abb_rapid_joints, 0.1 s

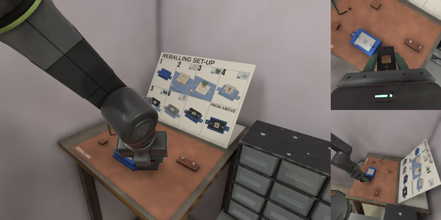R joints -35 31 106 32 14 131, 465 248 58, 35 39 -85, 81 -59 6, 53. Torso joints 395. Base. Camera 276 -117 402, 50 75 -44, 83 -55 0
MoveAbsJ [-34.6,30.5,106.4,31.7,14.0,131.0], vmax, fine, tool0;
g_MoveTo 53.1;
Set_torso [394.5];
Set_base [0.0,0.0,0.0];

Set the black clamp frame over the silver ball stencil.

MoveAbsJ [-32.9,32.2,100.6,35.2,26.7,116.2], vmax, fine, tool0;
g_MoveTo 46.4;
Set_base [0.1,-0.2,0.0];
